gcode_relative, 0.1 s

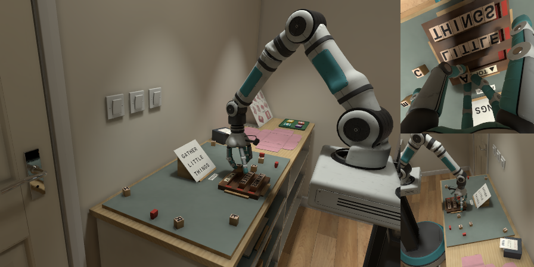R 485 -157 86, -14 5 -99, 95 30 -11, 22, tips 0 -19 147, 106 -35 135, 10 13 146, -12 18 148, -105 -34 135. Base. Camera 122 889 566, 45 -84 -30, -88 -48 3

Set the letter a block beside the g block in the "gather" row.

G91 G1 X-0.6 Y-1.5 Z-7.8 A-0.3 B-0.6 C0.5 S6.9
